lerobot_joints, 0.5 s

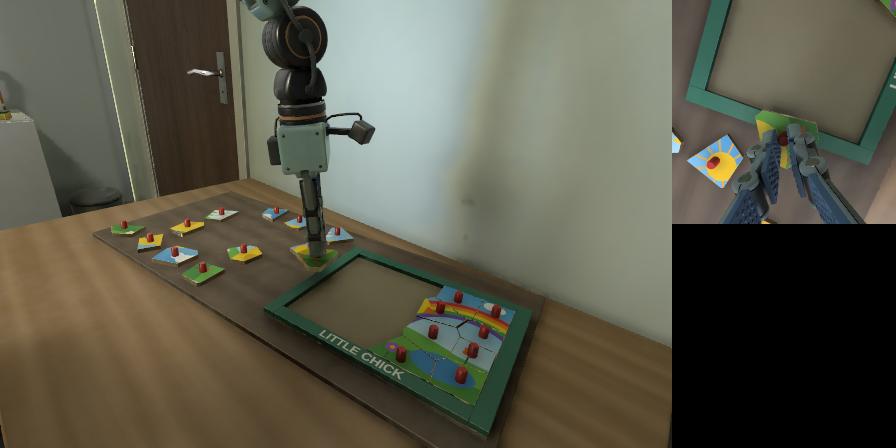R joints -13 44 -19 110 22 24 27, 515 -42 808, 9 -8 -99, -74 -68 -2, 11. Torso joints 358. Base. Camera 168 -403 1061, 67 62 -41, 69 -72 4
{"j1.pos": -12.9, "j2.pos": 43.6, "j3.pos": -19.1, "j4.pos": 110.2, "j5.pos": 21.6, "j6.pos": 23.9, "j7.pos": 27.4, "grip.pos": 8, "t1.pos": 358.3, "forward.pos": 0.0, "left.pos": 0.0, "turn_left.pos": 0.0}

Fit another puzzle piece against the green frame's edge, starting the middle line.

{"j1.pos": -2.6, "j2.pos": 46.0, "j3.pos": -25.0, "j4.pos": 109.2, "j5.pos": 27.8, "j6.pos": 26.0, "j7.pos": 34.7, "grip.pos": 0, "t1.pos": 358.3, "forward.pos": -0.1, "left.pos": 0.0, "turn_left.pos": 0.0}
